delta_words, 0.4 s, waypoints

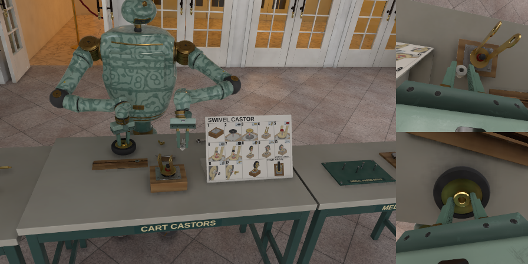R -335 854 1318, -3 100 1, -82 -1 -58, 36. L -26 734 1132, 5 87 -50, -100 1 -10, 25. Base. Camera 902, 3 50 86, 100 -6 0

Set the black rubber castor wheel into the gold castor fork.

R right 5 up 40 near 10 cw 3 tipright 2 close 34 L right 14 down 1 near 21 tipaway 7 ccw 7 tipleft 14 close 25 B500500500
